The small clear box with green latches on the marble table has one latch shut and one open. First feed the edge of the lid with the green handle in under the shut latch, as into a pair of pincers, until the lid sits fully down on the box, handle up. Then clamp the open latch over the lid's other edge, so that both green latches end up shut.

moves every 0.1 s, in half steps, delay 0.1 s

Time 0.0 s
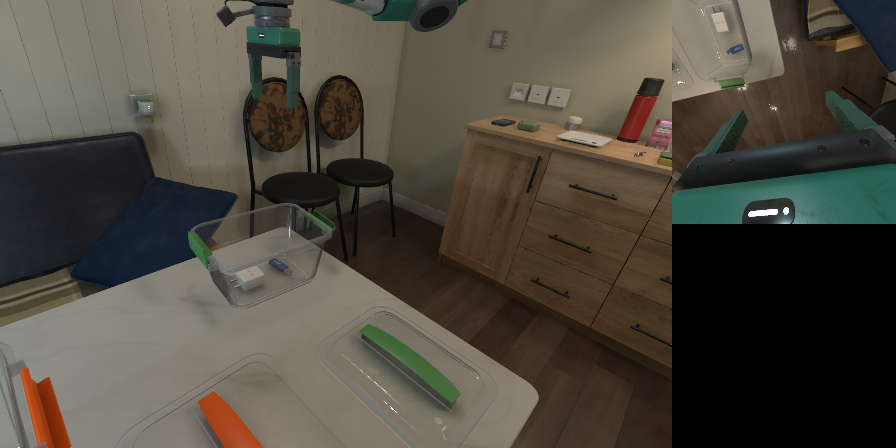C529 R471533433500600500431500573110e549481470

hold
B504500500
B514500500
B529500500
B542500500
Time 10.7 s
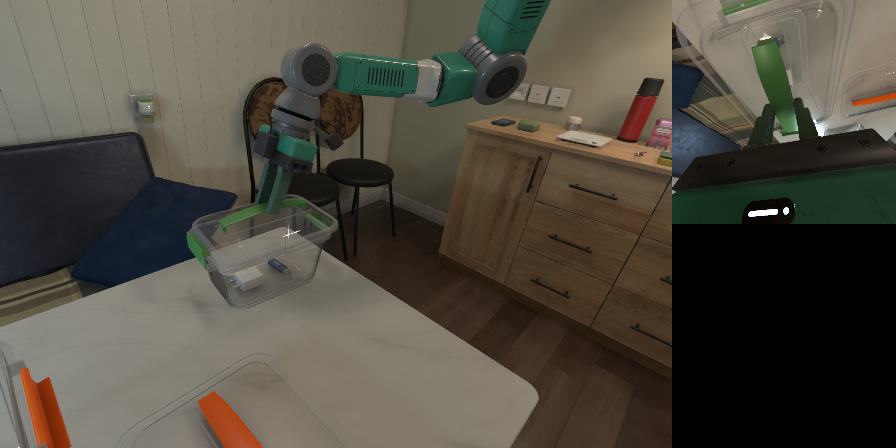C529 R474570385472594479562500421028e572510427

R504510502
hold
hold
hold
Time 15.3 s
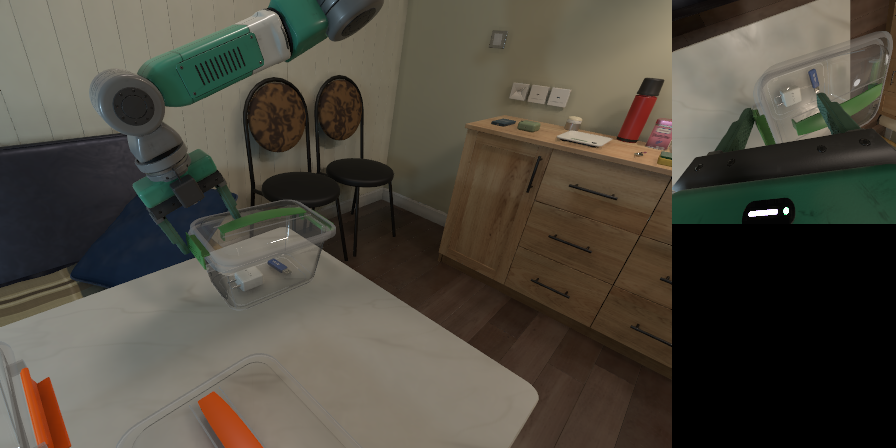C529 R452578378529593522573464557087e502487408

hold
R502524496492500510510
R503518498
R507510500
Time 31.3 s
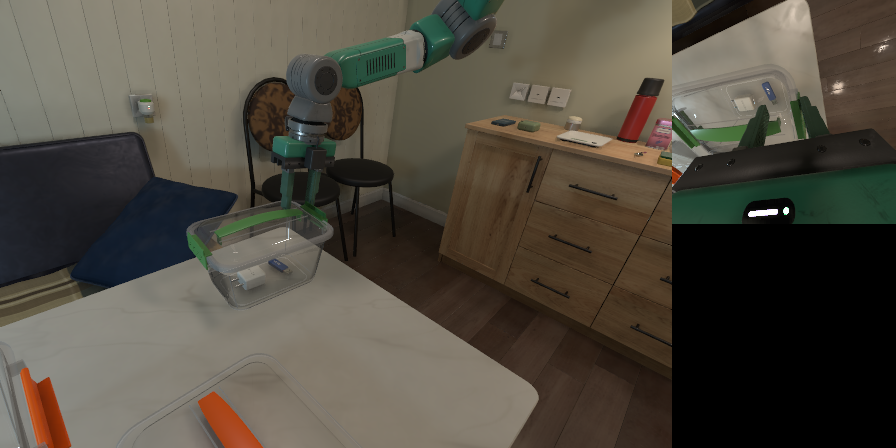C529 R486576404490599492577513562050e563493451

R501436502504500502517
R509414499505502509500
R517406497509502515517
R527408498513502522500
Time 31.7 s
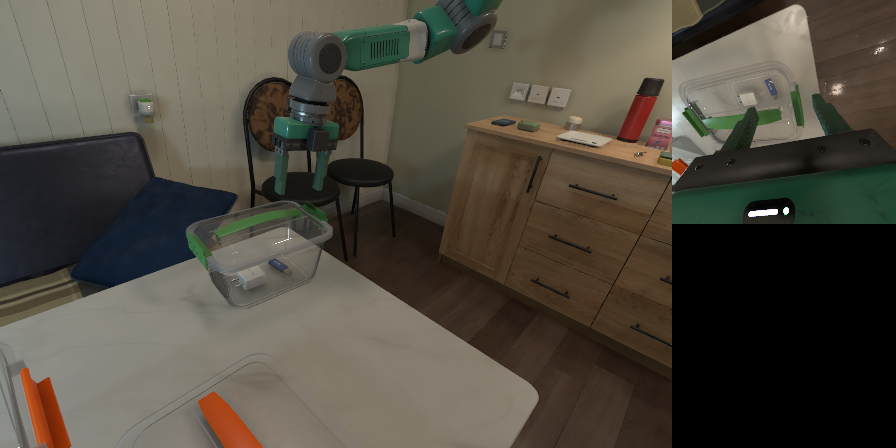C529 R487565404488599494577513562075e564490454

R530412496515502528513
R529420494515502528500
R527434495513502525505
R519452496510500520500
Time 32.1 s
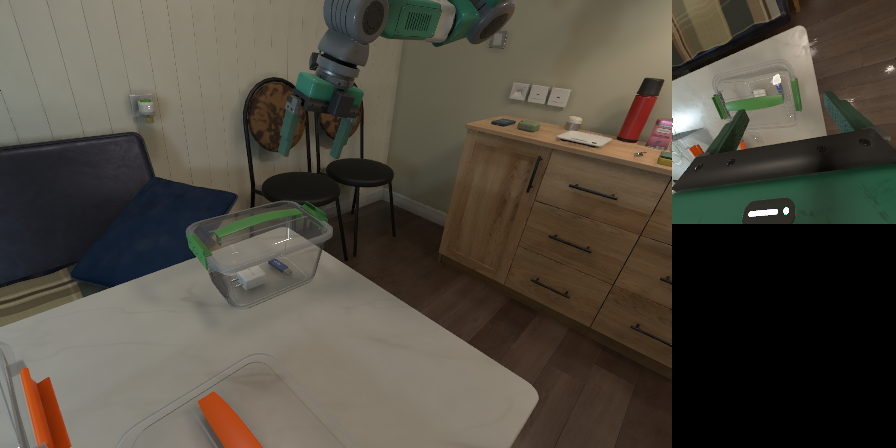C529 R492548403471596503575520563105e574485458

R513470499507500512500
R504484500
hold
R500500500
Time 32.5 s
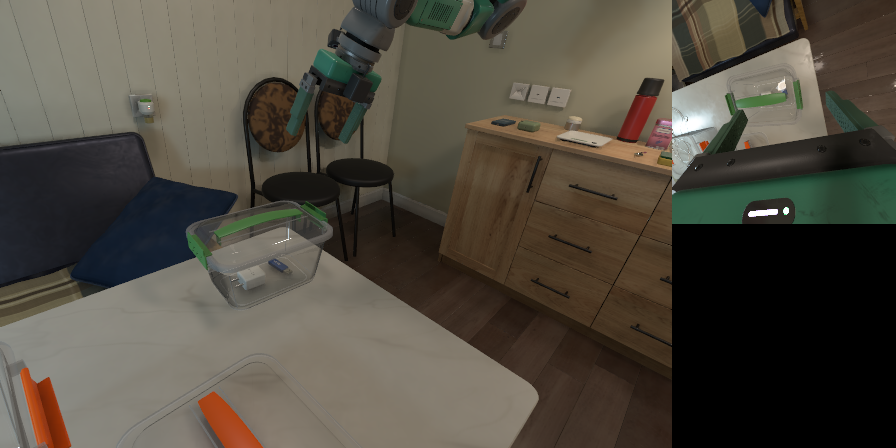C529 R495541403462592508573524564110e578483459

hold
hold
hold
hold
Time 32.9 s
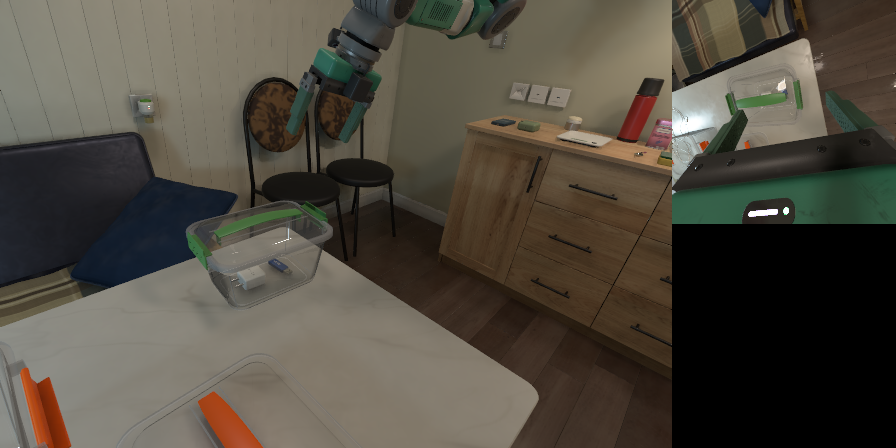C529 R495541403463592508573524564110e578483459

hold
hold
hold
hold
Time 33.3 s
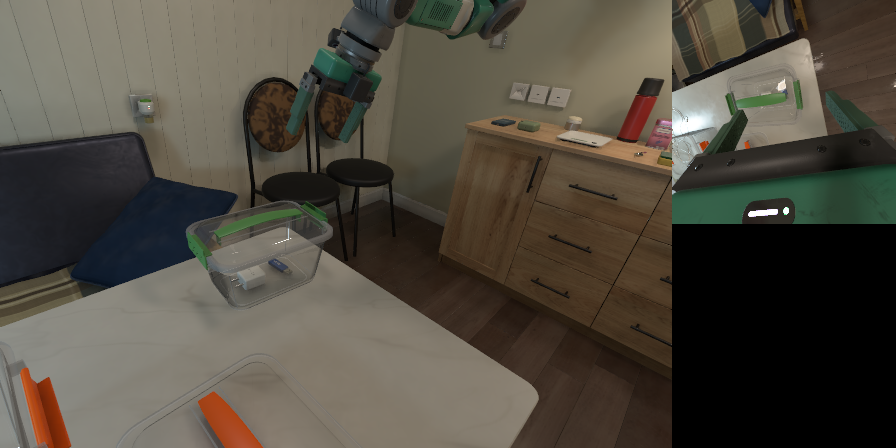C529 R495541403463592508573524564110e578483459

done
